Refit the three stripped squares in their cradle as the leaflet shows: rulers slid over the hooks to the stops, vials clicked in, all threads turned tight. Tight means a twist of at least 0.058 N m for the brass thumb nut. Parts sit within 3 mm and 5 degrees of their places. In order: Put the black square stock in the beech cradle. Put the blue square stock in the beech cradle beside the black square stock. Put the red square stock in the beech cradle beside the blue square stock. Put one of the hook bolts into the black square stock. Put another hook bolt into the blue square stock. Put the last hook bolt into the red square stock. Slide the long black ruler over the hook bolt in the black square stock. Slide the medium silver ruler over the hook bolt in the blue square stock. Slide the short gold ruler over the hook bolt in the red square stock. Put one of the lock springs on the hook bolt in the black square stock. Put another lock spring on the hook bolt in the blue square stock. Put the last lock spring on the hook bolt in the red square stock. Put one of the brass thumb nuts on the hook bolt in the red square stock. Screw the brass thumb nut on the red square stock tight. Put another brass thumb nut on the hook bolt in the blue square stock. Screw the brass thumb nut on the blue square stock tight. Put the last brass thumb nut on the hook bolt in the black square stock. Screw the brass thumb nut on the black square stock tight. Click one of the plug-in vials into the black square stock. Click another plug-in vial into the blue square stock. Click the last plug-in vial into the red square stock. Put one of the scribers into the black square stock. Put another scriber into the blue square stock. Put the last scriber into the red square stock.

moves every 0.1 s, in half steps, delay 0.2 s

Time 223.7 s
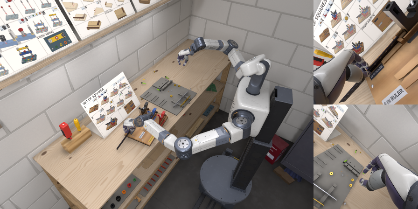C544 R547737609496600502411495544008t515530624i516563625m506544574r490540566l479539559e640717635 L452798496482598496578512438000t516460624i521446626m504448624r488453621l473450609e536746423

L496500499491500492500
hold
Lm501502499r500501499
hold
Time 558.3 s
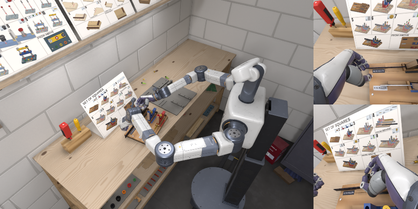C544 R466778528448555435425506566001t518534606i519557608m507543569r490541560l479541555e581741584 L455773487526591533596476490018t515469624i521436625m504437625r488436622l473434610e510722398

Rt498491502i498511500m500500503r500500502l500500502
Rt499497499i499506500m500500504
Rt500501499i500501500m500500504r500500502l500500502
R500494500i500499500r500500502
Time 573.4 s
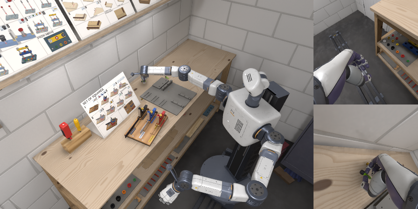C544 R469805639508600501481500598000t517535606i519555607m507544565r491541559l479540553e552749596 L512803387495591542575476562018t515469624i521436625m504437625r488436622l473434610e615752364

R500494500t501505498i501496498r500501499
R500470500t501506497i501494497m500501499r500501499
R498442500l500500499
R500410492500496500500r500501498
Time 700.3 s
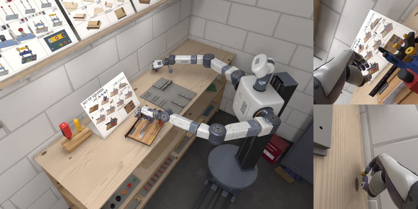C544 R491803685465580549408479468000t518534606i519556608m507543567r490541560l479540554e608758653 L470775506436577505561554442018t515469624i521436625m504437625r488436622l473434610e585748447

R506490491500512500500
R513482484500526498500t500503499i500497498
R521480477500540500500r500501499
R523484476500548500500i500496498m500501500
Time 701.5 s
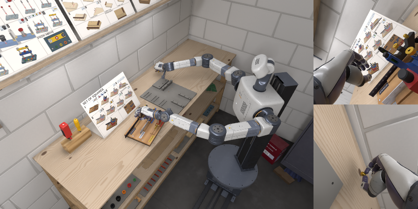C544 R504800674510580559413478545001t518534606i519555608m507544564r490543557l478541552e601758648 L470775506437577505561554442018t515469624i521436625m504437625r488436622l473434610e585748447

R510520490500522498500t501507497r500500499
Rt501505498i501495497
R502504498t501503499i501497498m500499501r500500501
Rm500499502r500499502l501500501
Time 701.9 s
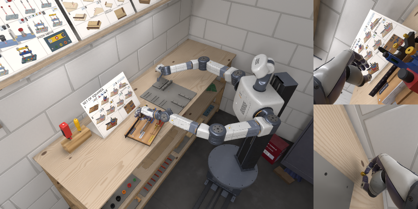C544 R508804671524580555426478563001t517534606i519556608m507545563r490543556l478541551e596760644 L470776506437577505561554442018t515469624i521436625m504437625r488436622l473434610e585748447

R500500500498502500500t500503498m500499503l501499502
R500500500r500499502
R500500500500500500500
hold
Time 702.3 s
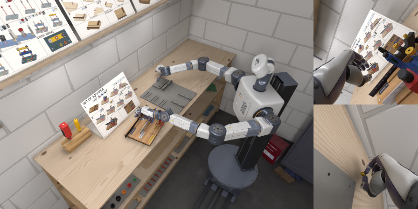C544 R508804671525580554426479564001t518534606i519556608m507544566r490542558l479541553e596760644 L470775506437577505561554442018t515469624i521436625m504437625r488436622l473434610e585748447

hold
R498514500
R496526497498500500500
R496530497
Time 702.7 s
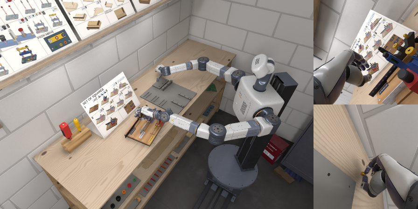C544 R508804671525580555426479564000t518534606i519556608m507544566r490542559l479540553e596760644 L470775506437577505561554442018t515469624i521436625m504437625r488436622l473434610e585748447

R498520500
R500510500
hold
hold
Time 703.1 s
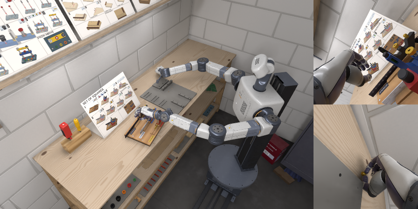C544 R507808670525580554426480564000t517535606i519556608m507544566r490542559l479540553e595762643 L470776506437577505561554442018t515469624i521436625m504437625r488436622l473434610e585748447

Ri500495498
Rt501504499r500500499
Rt500502500i500497499
Rt501500500i501500500r500500501
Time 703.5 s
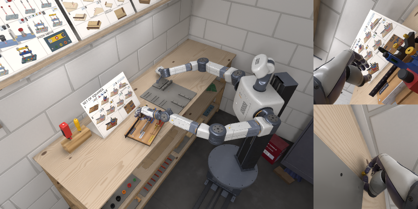C544 R507809670525580554426480564000t517535606i518556608m507544566r490542559l479540553e595762643 L470775506436577505561554442018t515469624i521436625m504437625r488436622l473434610e585748447

Rt500498500i500503500r500500501
Rt500495501i500505499
Rt500493501i499508499m500500502r500500501l500500502
Rt500497500m500500505r500500502
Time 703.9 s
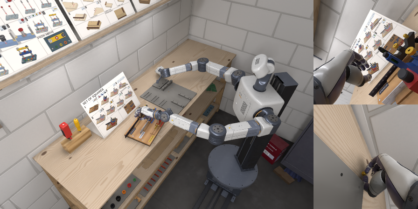C544 R507809670525580554426480564002t517534606i519558608m507544566r490542559l479540553e595762643 L470776506437577505561554442018t515469624i521436625m504437625r488436622l473434610e585748447

Ri499503500m499500506
Rm499500505r500500502l500500502
R500496500r500500502
R500488500m500500502r500500502l500500502
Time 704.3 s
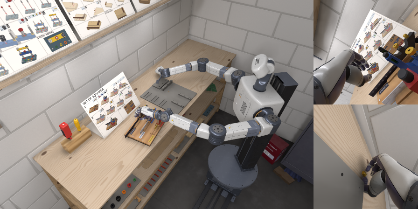C544 R507809670525580554426480564009t517530606i518565608m506544572r490542561l478540555e595762643 L470776506437577505561554442018t515469624i521436625m504437625r488436622l473434610e585748447

R500474500r500500502
R500458500r500500502l500500502
R500458500
R500476500r500499501
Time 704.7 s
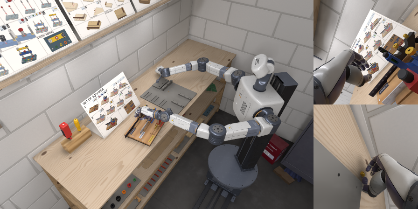C544 R507806670525580554426480564009t517530606i518565608m506543574r490542564l478540557e596761643 L470776506437577505561554442018t515469624i521436625m504437625r488436622l473434610e585748447

Rr500499501l501499501
hold
hold
R504496503487500502500t500497500i500502500
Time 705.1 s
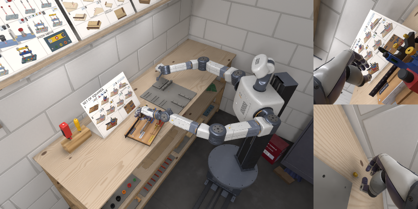C544 R507801670525580554426480564009t517530606i518565608m506544574r490541565l478540559e596760644 L470776506437577505561554442018t515469624i521436625m504437625r488436622l473434610e585748447

R505492505475500505500
R507490507460498507500
R507492505454496506500
R507494507461496503500
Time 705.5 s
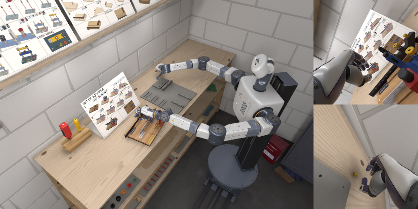C544 R508801670523586545426485566012t517527606i518566608m506544574r490541566l479539559e598758646 L470776506437577505561554442018t515469624i521436625m504437625r488436622l473434610e585748447

R503496505473496501500
R500498502485496501500
hold
hold
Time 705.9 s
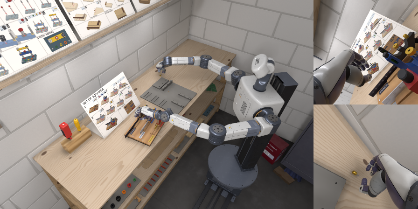C544 R509800671521595525425499566013t517527606i518567608m506544574r490541566l479539559e601757648 L470775506436577505561554442018t515469624i521436625m504437625r488436622l473434610e585748447

hold
R498512498509498494500
R496522497517496485500
R493530495522494480500
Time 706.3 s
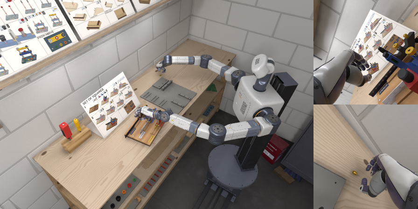C544 R509800671521595525424500565013t517527606i518567608m506544574r490541566l479539559e601757648 L470775506436577505561554442018t515469624i521436625m504437625r488436622l473434610e585748447

R493528495524494480500
R493530493524492482500
R495528495521494484500e474508477
R496522497514496488500e483502484
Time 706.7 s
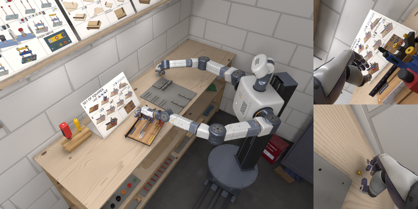C544 R508806670531586540421500561013t517527606i518567608m506544574r490541566l479539559e595760643 L470776506437577505561554442018t515469624i521436625m504437625r488436622l473434610e585748447

R498516500
R500514500
R500512500
R500508500
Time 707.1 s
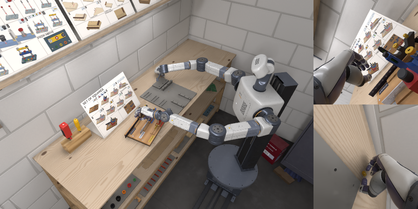C544 R507809670535582546420500560013t517527606i518567608m506544574r490541566l479539559e593760641 L470776506437577505561554442018t515469624i521436625m504437625r488436622l473434610e585748447

R500506500
Ri500501500
Rt500505500i500496500
hold
hold
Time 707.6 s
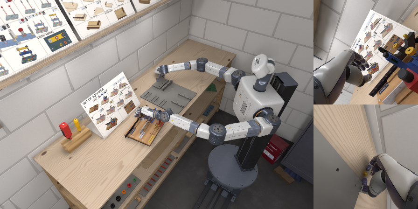C544 R508810670534582546420500560012t517528606i517566607m506544574r490541566l479539559e593761641 L470775506436577505561554442018t515469624i521436625m504437625r488436622l473434610e585748447

Ri501496501
Ri500496501
Rt500498500i500496500
Rt500496500i500495500
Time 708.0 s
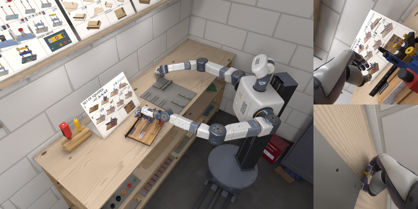C544 R507810670534582546420500560006t517532606i518563608m506544574r490541566l479539559e593761641 L470775506436577505561554442018t515469624i521436625m504437625r488436622l473434610e585748447

hold
Ri500495500
Ri500496500
Ri500496500
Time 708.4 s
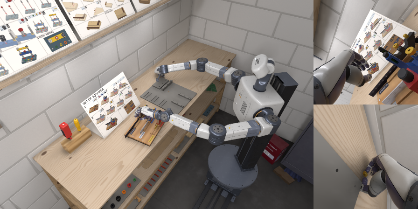C544 R507810670534582546420500560008t517528606i518559607m506544574r490541566l479539559e593761641 L470775506436577505561554442018t515469624i521436625m504437625r488436622l473434610e585748447

Ri500496501
Ri500496501
Ri500496500
Ri500499500
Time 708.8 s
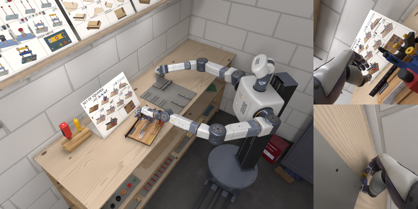C544 R507810670534582546420500560006t517528606i519555608m506544574r490541566l479539559e593761641 L470775506436577505561554442018t515469624i521436625m504437625r488436622l473434610e585748447

Rt500503499i500498499m500500499r500500499l500500499
Rt501505499i501497499m500500497r500500497l501500497
hold
Rm500500497r500500497l501500497
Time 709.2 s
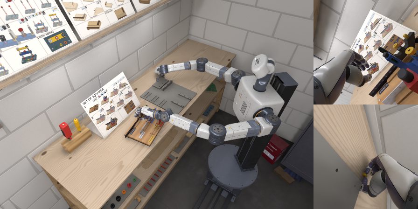C544 R507810670534582546420500560003t517531606i519554607m506544573r490541564l479539558e593761641 L470775506436577505561554442018t515469624i521436625m504437625r488436622l473434610e585748447

Ri500496499m500500497r500500497
R500504500m500500497l500500498
R500496500m500500497r500500497l500500498
R500484500
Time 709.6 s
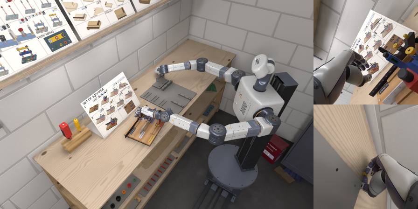C544 R507810670534582546420500560001t518532606i519554607m506544569r490540561l479539555e593761641 L470775506436577505561554442018t515469624i521436625m504437625r488436622l473434610e585748447

R500470500t500501499m500500497r500501498l500501499
R500468500t500500499i501497498m500501499
R500480500r500501500
Rt499500500m500500502r500501501l500500501
